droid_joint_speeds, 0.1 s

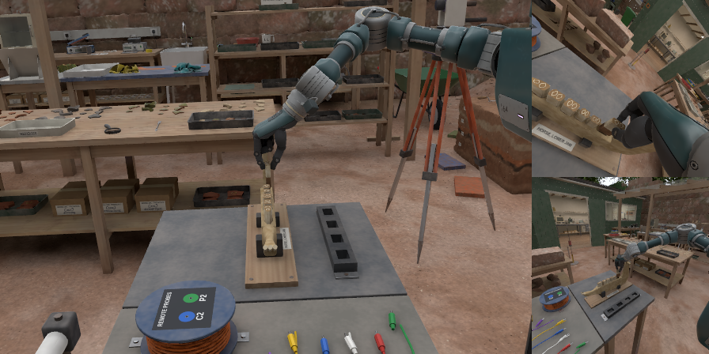R joints 105 34 -118 97 -124 54 -103, 640 -81 178, 7 -3 -100, 100 5 7, 1, tips 15 36 124, 16 59 125, 7 45 63, -10 43 56, -22 42 51. Torso joints 770. Base. Camera 598 1024 558, 4 -94 -35, -100 -3 -4

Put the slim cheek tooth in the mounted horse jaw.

[0.00, 0.00, 0.00, -0.02, 0.01, -0.01, -0.01, 1.00, 0.000, 0.000, 0.000, 0.000, 0.000, 0.000, 0.000, 0.000, 0.000, 0.000, 0.000, 0.000, 0.000, 0.000, 0.000, 0.000, 0.000, 0.000, 0.00]
